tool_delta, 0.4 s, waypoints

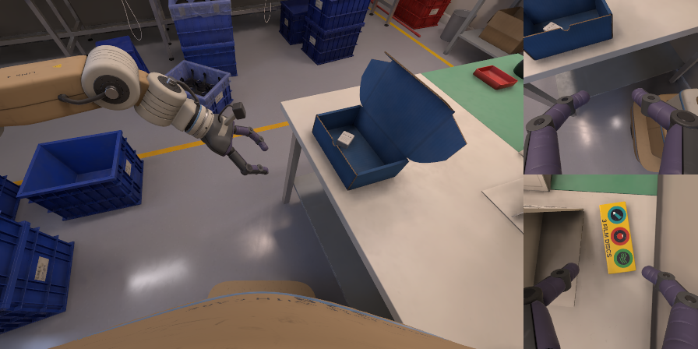R 822 447 -141, 45 87 20, 33 4 -94, 73, tips 0 -45 146, 0 45 147. L 1 399 314, 74 67 0, 0 0 -100, 49, tips 0 33 146, 0 -33 147. Base. Head 0 56. Camera 1339, 0 83 56, 100 0 0

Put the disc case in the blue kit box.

R511508500496505496501t500500500i500500500 L500500500500500500501t500500500i500500500 B500500500 E501500
